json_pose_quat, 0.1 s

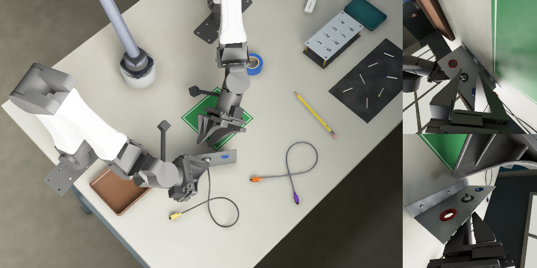R 341 -114 61, 53 63 -57, 35 45 82, 5. L 295 -59 45, 29 -83 -48, 51 56 -66, 34. Camera 760 -548 1482, -30 31 -90, 76 65 -3
{"right": {"position": [0.341, -0.114, 0.061], "rotation": [0.165, 0.295, 0.835, 0.435], "gripper": 0.005}, "left": {"position": [0.295, -0.059, 0.045], "rotation": [0.257, 0.165, 0.844, -0.440], "gripper": 0.034}}

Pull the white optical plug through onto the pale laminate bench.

{"right": {"position": [0.337, -0.109, 0.061], "rotation": [0.165, 0.295, 0.834, 0.435], "gripper": 0.000}, "left": {"position": [0.301, -0.066, 0.052], "rotation": [0.256, 0.165, 0.844, -0.441], "gripper": 0.022}}
